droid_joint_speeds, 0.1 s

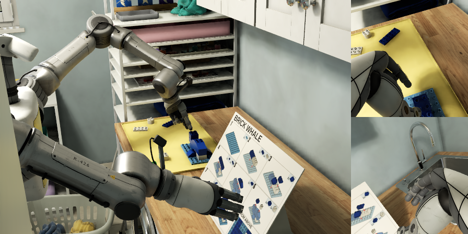R joints 24 133 -56 119 -42 -10 -129, 537 -513 244, 67 47 -57, 57 -82 0, 49, tips 13 18 134, 25 83 135, 7 84 136, -11 84 131. L joints 112 60 -121 94 -91 64 -25, 675 270 95, 40 -30 -87, 0 -95 32, 26, tips 14 -22 134, 16 -80 136, 7 -47 80, -11 -43 71. Torso joints 699. Base. Camera 221 -1362 796, 22 90 -36, 97 -25 -4

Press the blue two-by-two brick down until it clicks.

[0.01, 0.00, -0.01, 0.01, -0.01, 0.00, 0.00, 0.53, 0.000, 0.000, 0.000, 0.000, 0.000, 0.000, 0.000, 0.000, 0.000, 0.000, 0.000, 0.000, 0.02, 0.02, 0.00, 0.02, 0.00, 0.01, 0.01, 0.75, 0.000, 0.000, 0.000, 0.000, 0.000, 0.000, 0.000, 0.000, 0.000, 0.000, 0.000, 0.000, 0.000, 0.000, 0.000, 0.00]
